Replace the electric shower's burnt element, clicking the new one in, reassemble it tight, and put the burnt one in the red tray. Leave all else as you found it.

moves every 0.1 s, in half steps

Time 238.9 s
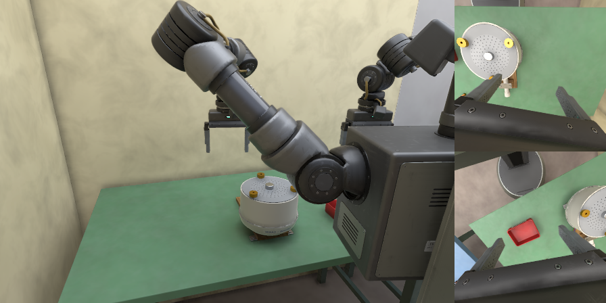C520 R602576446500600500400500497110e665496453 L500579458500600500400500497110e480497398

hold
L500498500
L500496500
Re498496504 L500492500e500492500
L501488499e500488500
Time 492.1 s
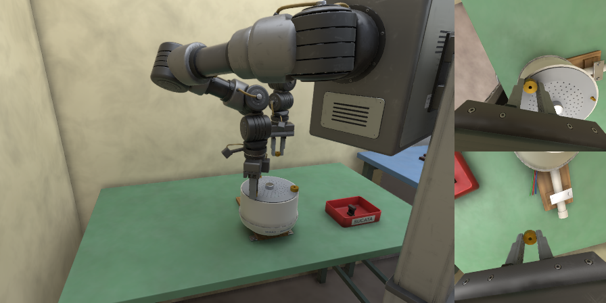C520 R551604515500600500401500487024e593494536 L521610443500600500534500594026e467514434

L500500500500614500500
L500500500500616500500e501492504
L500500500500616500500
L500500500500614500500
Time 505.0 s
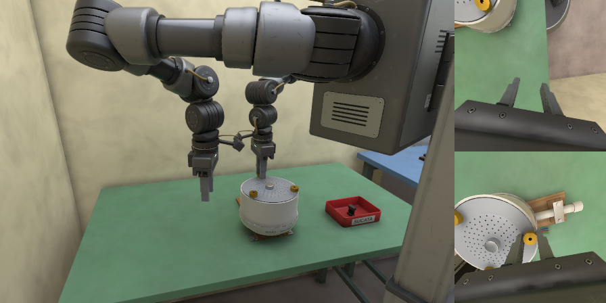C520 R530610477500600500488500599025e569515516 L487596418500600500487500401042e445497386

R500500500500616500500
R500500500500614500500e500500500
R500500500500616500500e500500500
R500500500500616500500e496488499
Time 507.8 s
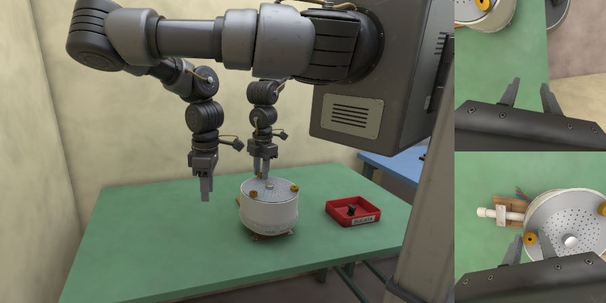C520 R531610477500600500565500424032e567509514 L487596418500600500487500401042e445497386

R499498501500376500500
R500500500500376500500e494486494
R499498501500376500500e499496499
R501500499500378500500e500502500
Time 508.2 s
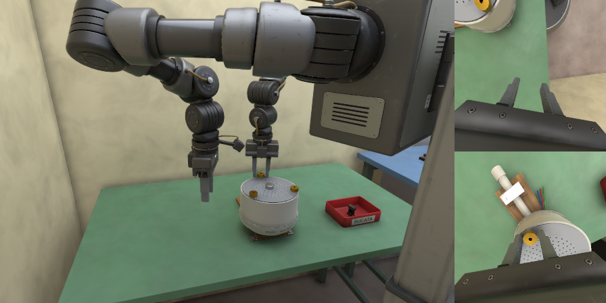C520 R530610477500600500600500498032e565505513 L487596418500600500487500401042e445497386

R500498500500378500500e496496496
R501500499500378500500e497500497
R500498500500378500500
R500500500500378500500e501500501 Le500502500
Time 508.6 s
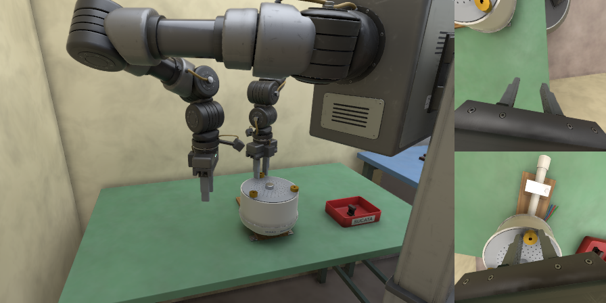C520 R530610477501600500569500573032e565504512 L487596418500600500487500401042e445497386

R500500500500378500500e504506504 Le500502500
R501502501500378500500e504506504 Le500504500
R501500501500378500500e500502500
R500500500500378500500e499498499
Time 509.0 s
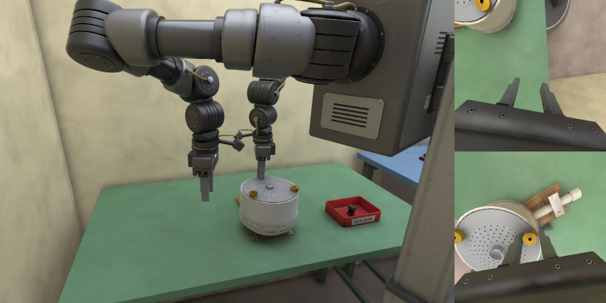C520 R530610477500600500492500600032e565505512 L487596418500600500487500401042e445497386

R500500497500378500500e503504503 Le500492503
R500498500500378500500
R501498501500378500500e501500501
R501502501500376500500
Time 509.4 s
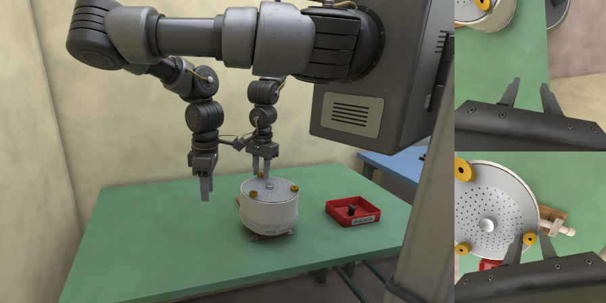C520 R530610477500600501421500561032e565504512 L487596418500600500487500401042e445496387

R500500500499378499500e501504501
R500498500499378499500
R501500499500392500467
R500498500500468500500
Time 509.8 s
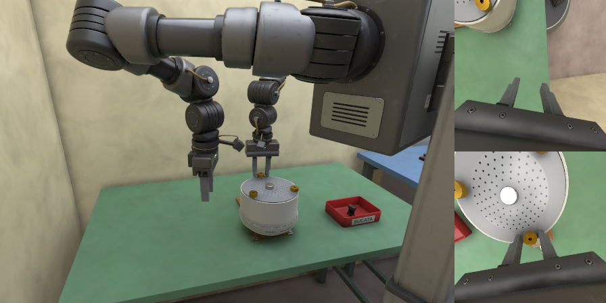C520 R530610477500600500401500486032e564503512 L487596418500600500487500401042e445496387

R500500500500556500500
R500500500500610500500
R500502500500622500500
R500502500500624500500
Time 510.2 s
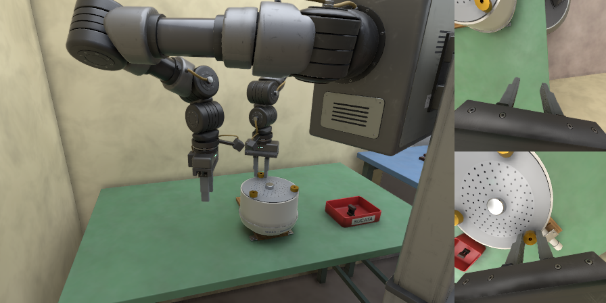C520 R530610477500600500408500539024e566507513 L487596418500600500487500401042e445496387

R500502500501622501500
R500502500500622500500
R500502500500622500500
R500502500501622501500
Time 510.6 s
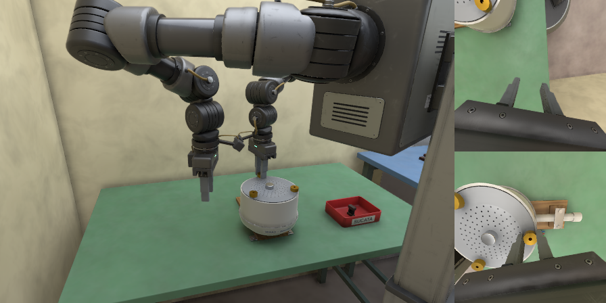C520 R530610477500600500467500594024e568514515 L487596418500600500487500401042e445496387

R500502500501622501500e504514501
R500502500500622500500e501504501
R501502499500622500500e497492500
R501502499500622500500
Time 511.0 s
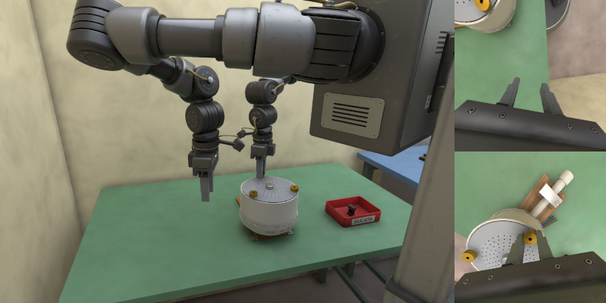C520 R530610477500600500547500588024e569515516 L487596418500600500487500401042e445496387

R501502499500622500500e497496497
R501502499500622500500
R501502499500622500500e497498497
R501502499501624499500e499500499
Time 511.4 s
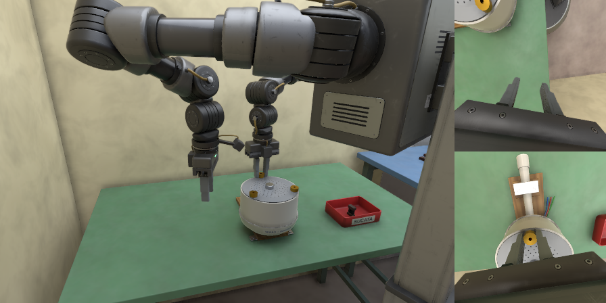C520 R530610477500600500597500524024e569516516 L487596418500600500487500401042e445496387

R501502499501624499500e497496497
R501502499500624500500e499500499
R501502499500624500500
R500502500500622500500e499502499
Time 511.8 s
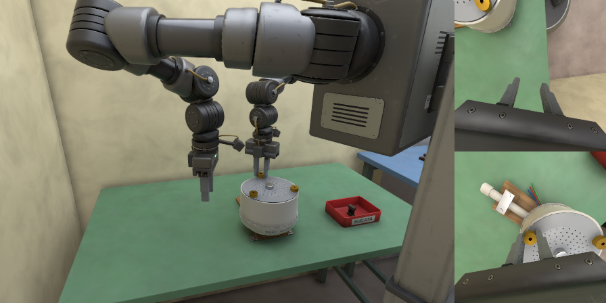C520 R530610477500600500583500444024e569516516 L487596418500600500487500401042e445496387

R500502500500622500500e499500499
R500502500500622500500e497496497
R500502500500624500500
R500502500500624500500e503514500
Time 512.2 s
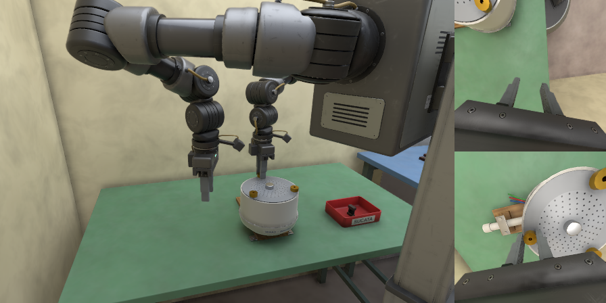C520 R530610477500600500514500401024e569516516 L487596418500600500487500401042e445496387

R500502500500616500500e499502499
R500502500500576500500
R500502500500532500500
hold
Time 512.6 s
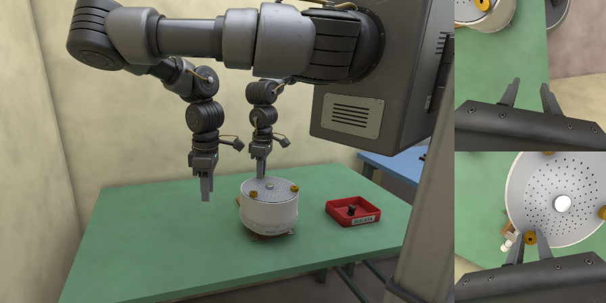C520 R530610477500600500461500408024e569516516 L487596418500600500487500401042e445496387

hold
R500502500500454500510
R500502500500406500509e493478496
R500502500500378500500
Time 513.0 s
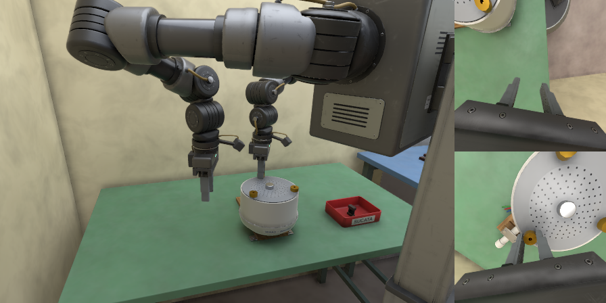C520 R531610477500600500487500401028e569515516 L487596418500600500487500401042e445496387

R500500500500376500500e490468493
R500498500500376500500
R500498500500376500500e484466487
R500500500500378500500
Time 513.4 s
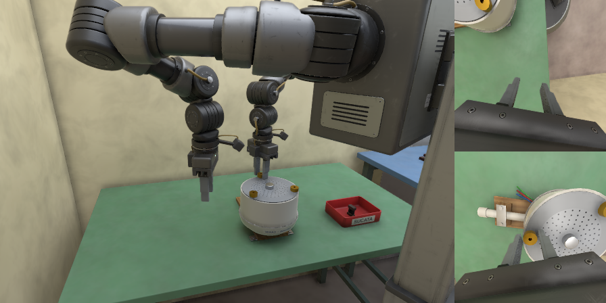C520 R530610477500600500566500425033e567508514 L487596418500600500487500401042e445496387

R500498500500378500500
R500498500500378500500e493484493
R500500500500378500500
R500500500500376500500e499500499
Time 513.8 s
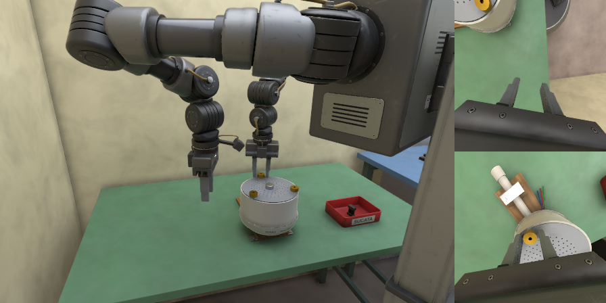C520 R530610477500600500600500497033e565504512 L487596418500600500487500401042e445496387

R500500500500376500500e503508503
R501500501500378500500
R501500501500378500500e500498500
R500500500500378500500e499500499
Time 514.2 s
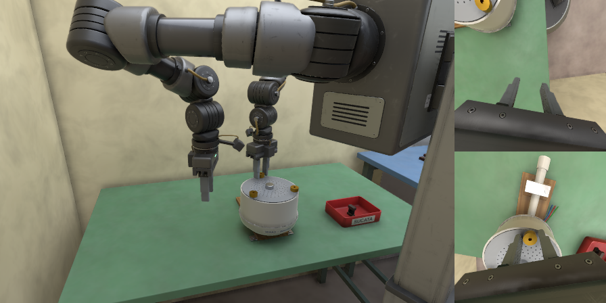C520 R530610477500600500569500572033e565504512 L487596418500600500487500401042e445496387

R501500499500378500500e504508504
R500498500500378500500
R500500500500376500500e500502500
R500500500500376500500
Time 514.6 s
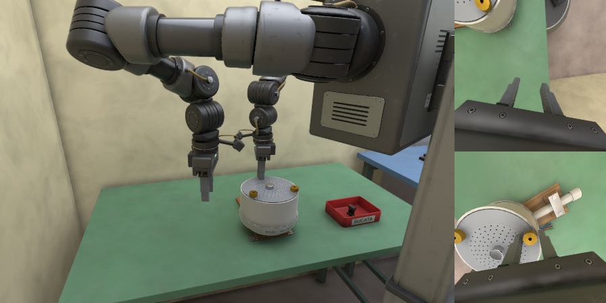C520 R530610477500600500493500600033e565504512 L487596418500600500487500401042e445496387

R500500500500378500500e501504501
R500498500500378500500e501502501
R501500501500378500500e504506504
R501500501500378500500e500498500
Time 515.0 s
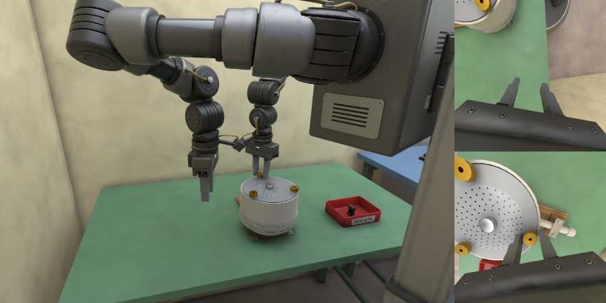C520 R530610477500600500421500561033e565505512 L487596418500600500487500401042e445496387

R500500500500378500500e500500500 Le500502500
R500500497500378500500
R500500500500392500467
R500500500500470500500
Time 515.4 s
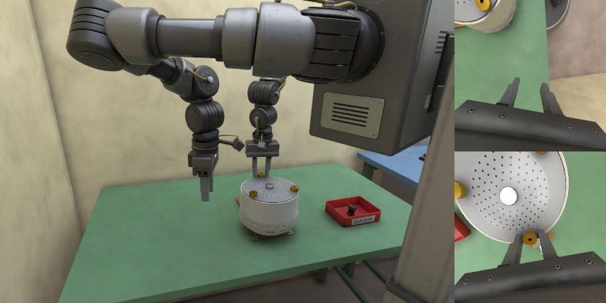C520 R530610477500600500401500486033e564503511 L487596418500600500487500401042e445497386

R500500500500556500500
R500500500500610500500
R500500500500622500500
R500500500500624500500
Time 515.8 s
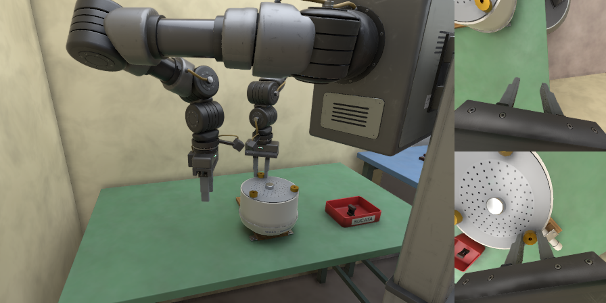C520 R530610477500600500408500538025e566507513 L487596418500600500487500401042e445497386

R500500500500622500500
R500500500499624501500
R500500500499624501500
R500500500500624500500
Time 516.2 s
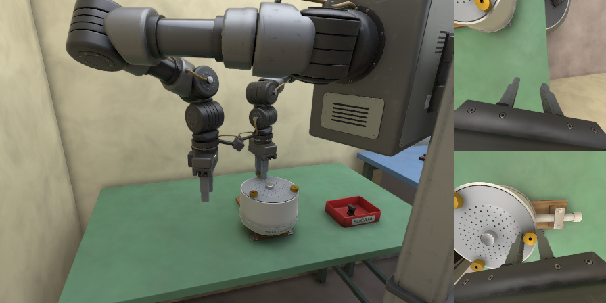C520 R530610477500600500467500594025e568514515 L487596418500600500487500401042e445497386

R500500500500622500500e503512500
R500500500500624500500e501502501
R500500500500622500500e500498500
R500500500500622500500e500504500
